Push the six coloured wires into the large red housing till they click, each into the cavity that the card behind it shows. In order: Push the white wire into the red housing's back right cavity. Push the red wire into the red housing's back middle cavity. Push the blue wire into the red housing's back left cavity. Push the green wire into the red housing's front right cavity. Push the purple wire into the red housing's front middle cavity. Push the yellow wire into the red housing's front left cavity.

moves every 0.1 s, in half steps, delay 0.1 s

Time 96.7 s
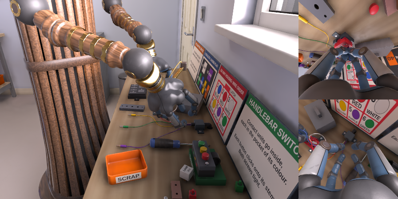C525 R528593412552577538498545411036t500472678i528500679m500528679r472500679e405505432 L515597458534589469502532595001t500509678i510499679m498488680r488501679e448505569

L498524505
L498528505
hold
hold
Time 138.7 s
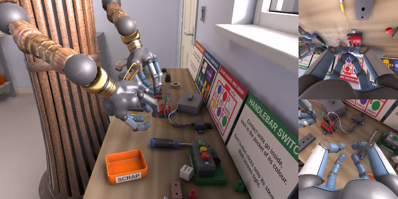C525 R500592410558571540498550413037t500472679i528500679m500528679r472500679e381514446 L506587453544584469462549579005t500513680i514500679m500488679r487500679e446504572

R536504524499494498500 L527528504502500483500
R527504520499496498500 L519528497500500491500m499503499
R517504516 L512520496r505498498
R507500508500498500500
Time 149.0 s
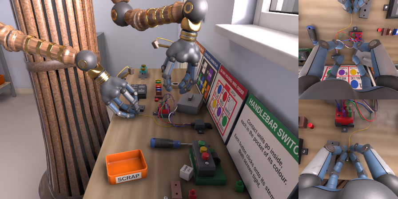C525 R482609448561579501446543428014t500483679i517500679m500517679r485499680e342514455 L525578442481598501433486573051t500536679i535500679m500465679r465500679e468516517

R498504501t500505500i494500500m499494500r507501499
Rt500506500i494500500m498494500r507502499
R498504501t500506499i493500499m498493499
Ri495500498m498494498r505502498
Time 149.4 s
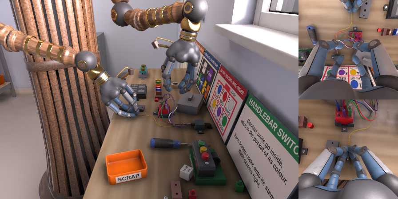C525 R482609448562579501446543428006t500487681i512499681m502513681r488498681e342514455 L524578442481598501433486573051t500536679i535500679m500464679r464500679e468516517

Rt500507496i490501495m498491495r510502495
Rm498490495r511502495
Rt500507496
R500502500m498491495r510503495
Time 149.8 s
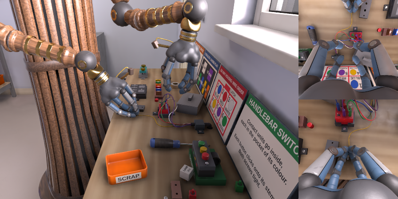C525 R482609448562579501446543428005t500488680i511499681m502512681r489498681e342514455 L525578442481598501433486573051t500536679i535500679m500464679r464500679e468516517

R500500500t500506497r509503495 L497498499498500501500
R500498500i491500495m497491495 L486498487494498510500
R500494500r509503495 L475498475490498519500
R498488501 L469498467486500525500
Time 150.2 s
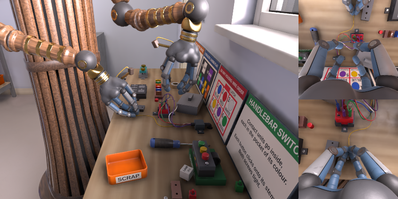C525 R482609448561579501446543428005t500488680i511499681m502512681r488498681e342515455 L522578438473596497434484573051t500536679i535500679m500464679r464500679e469516516

R498482501 L462498464482498530500
R497472495i492500496m498491496r509503495e491498491 L458498464483498532500
R493462483500498500500 L458500464483498532500
R489456463501496497500 L458504464483498532500
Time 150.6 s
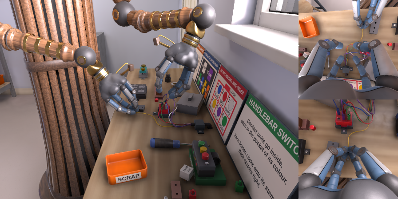C525 R481603446561579501446543428005t500488680i511500681m502513681r488499681e340514454 L512577429452586486438478575051t500536679i535500679m500464679r464500679e471515512

R484456441500494496500t500505497m497491495 L455506467480498531500
R481462426500492496500r509503495 L454508470480498531500
R478470421500490496500i493501496 L454514473482498530500
R480476425502492495500 L451518476482498530500
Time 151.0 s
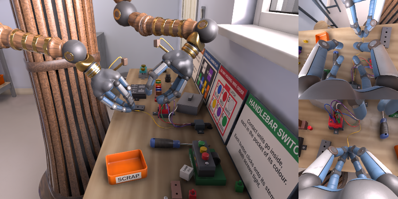C525 R477594431564577505452545425005t500488680i511500681m502513681r488499681e335513451 L502579422433570474443473577051t500536679i535500679m500464679r464500679e472515509

R484480432502494495500t500504497e492496481 L452522483484498529500
R485486442500494496500m497492495 L454526491487498523500
R486490453498494496500 L458528498491498514500
R487492464 L465524503
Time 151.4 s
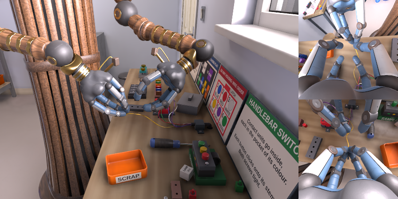C525 R474591418566575509457547423006t500488679i511500680m501513681r488499681e333512448 L491584419422554468447471580051t500536679i535500679m500464679r464500679e472515508

R490494473499498498500 L476518506
R495496487 L485510506
Rr508503495
R500500500
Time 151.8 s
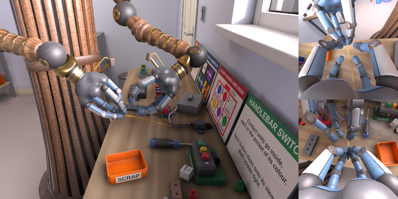C525 R473590414566574509459547422006t500488679i510500680m501513681r488499681e334512447 L488587419422554468447471579051t500536679i535500679m500464679r464500679e471515510

Ri494501496
hold
hold
R497498504 L499498503
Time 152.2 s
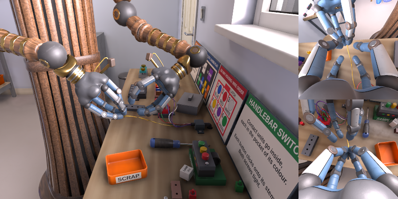C525 R473590414566574509458547422006t500488679i511500680m501513680r488499680e334512447 L488587419422554468447471579051t500536679i535500679m500464679r464500679e471515510

Rr508503496 L499496503
Rt500503498
Rm497492496
Ri494501497
hold
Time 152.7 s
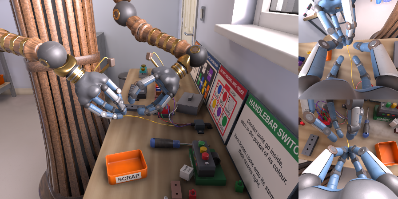C525 R473590414566574509458547422006t500488679i511500680m501513680r488499681e333512448 L488587419422554468447471579051t500536679i535500679m500464679r464500679e471515510

L496504500t500494500i496500500m500505500r505500500
L493514499498502501500
L491522496t500494500i495500500m500505500
L489526492t500494500i495500500m500506500r505500500
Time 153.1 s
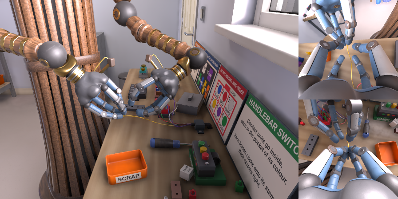C525 R473590414566574509458547422006t500488679i511500680m501513681r488499681e333512448 L487590419422553468448471580041t500530679i532500679m500469679r468500679e472515509

Rt500503498 L488526491t500494500i495500500m500505500r505500500
L492520493t500494500i495500500m500506500r505500500
L494512497t500494500i495500500m500506500r505500500
L496506497t500494500i495500500m500506500r505500500
